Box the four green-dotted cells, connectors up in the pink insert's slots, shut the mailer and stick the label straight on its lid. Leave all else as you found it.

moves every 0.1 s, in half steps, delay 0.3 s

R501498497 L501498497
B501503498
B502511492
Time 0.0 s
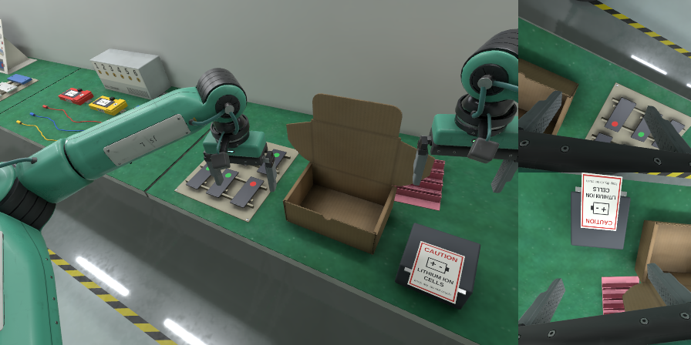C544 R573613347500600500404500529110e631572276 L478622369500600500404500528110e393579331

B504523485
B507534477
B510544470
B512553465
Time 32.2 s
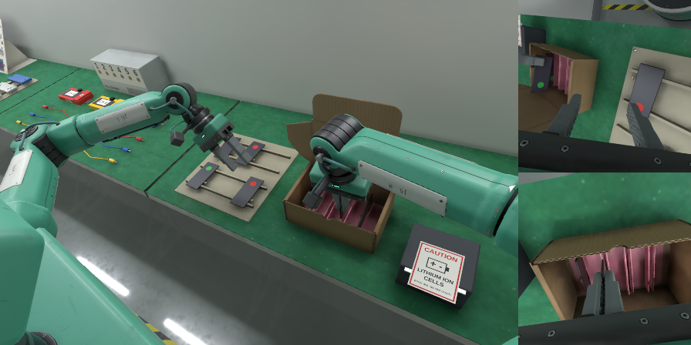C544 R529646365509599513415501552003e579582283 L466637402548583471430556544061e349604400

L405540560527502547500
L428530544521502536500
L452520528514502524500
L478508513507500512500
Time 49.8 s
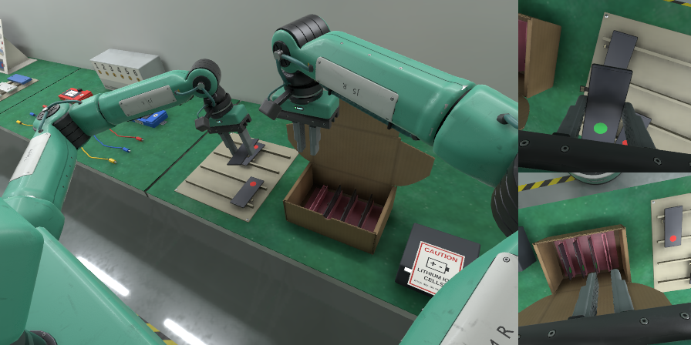C544 R512608375500600500415500552018e563564298 L476634408530594484416535541046e368599407

L562480459471502445500
L560480460472502447500
L560480460472502447500
L558478461472504447500
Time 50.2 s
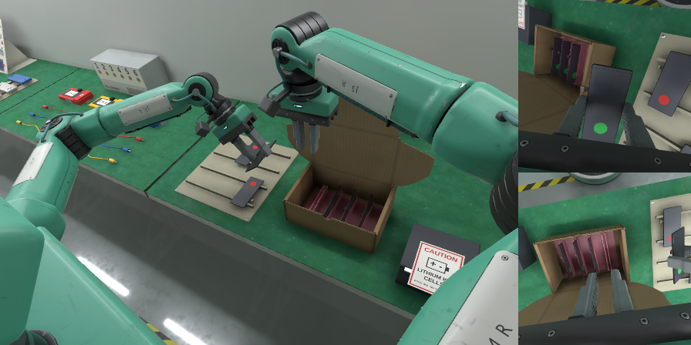C544 R512607376500600500415500552018e563564298 L490630398564568463440574531046e364609406

L557478462472504447500
L554478462473502449500e535594480
L554480462477502456500e544590479
L555484463483502466500e553578480
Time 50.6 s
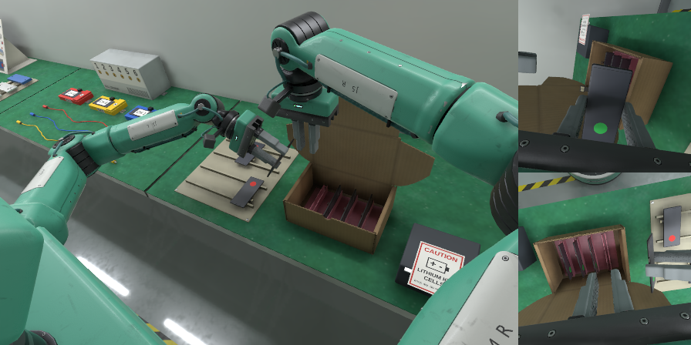C544 R512608376500600500415500552018e563564298 L501627391580536452469593517046e367625403

L550490466487500478500e551556484
L536494474e537528492
L520496483
L508498491
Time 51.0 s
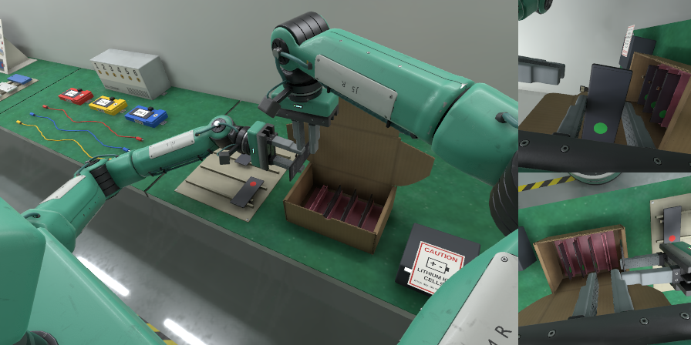C544 R512608376500600500415500552018e563564298 L513623383585503447497600502046e377640399

hold
hold
hold
R499508494
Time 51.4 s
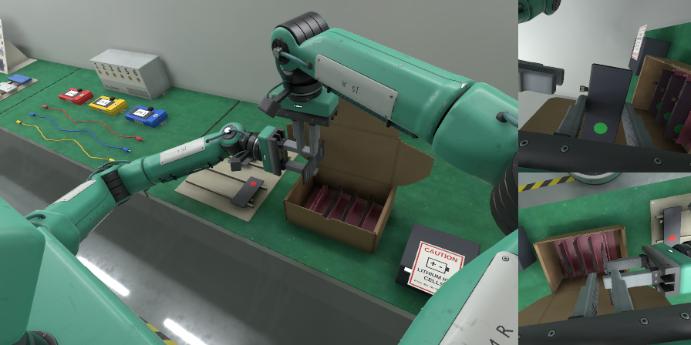C544 R512608376500600500415500552018e563564298 L517623381585500448500600500046e379641399

R497518490
R495534487498502501500
R494544485
R494548490
R496538493501500502500
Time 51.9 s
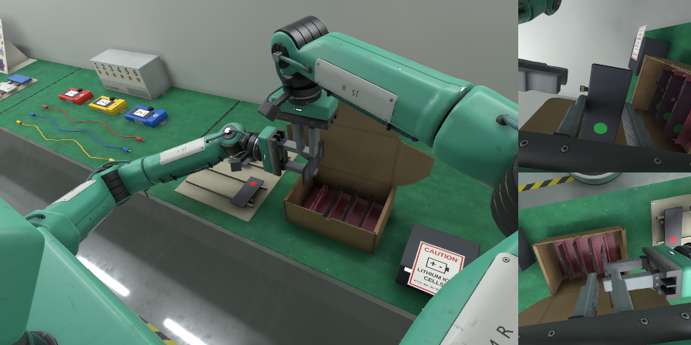C544 R512610375500600500415500553018e564566298 L517623381585500447499600500046e379641399

R500524496
R500514496
hold
R501500497500500500494
